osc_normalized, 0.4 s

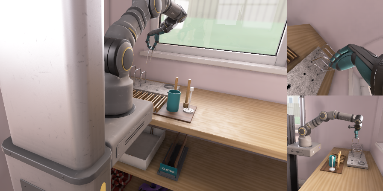R 584 78 253, 7 13 -99, 0 99 13, 2, tips 13 31 105, 18 46 104, 4 46 101. Base. Camera -413 -294 388, 86 35 -37, 39 -92 6

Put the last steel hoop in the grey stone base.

[0.003, 0.003, 0.000, -0.002, 0.003, 0.000, 0.99, 0.000, 0.000, 0.000, 0.000, 0.000, 0.000, 0.000, 0.000, 0.000, 0.179, 0.045, 0.000]
